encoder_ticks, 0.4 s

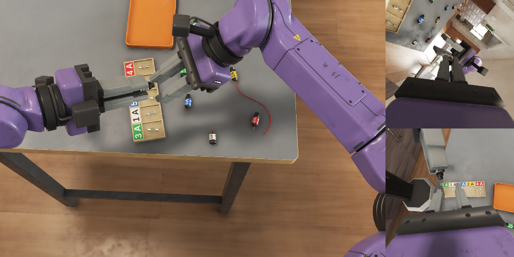R joints 104 54 82 88 116 88 -99, 532 -155 119, -10 73 -67, 98 18 5, 28. L joints 101 34 83 106 -65 -15 -75, 512 -117 163, 26 -92 -28, 47 -13 87, 11. Torso joints 577. Camera 200 -170 769, 36 -4 -93, -11 -99 0
3231,2667,2978,3048,3371,3050,918,28,3199,2431,2989,3252,1311,1874,1198,11,577

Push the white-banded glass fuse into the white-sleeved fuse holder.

3074,2655,3002,3014,3508,2966,821,28,3198,2431,2990,3253,1310,1874,1198,0,577
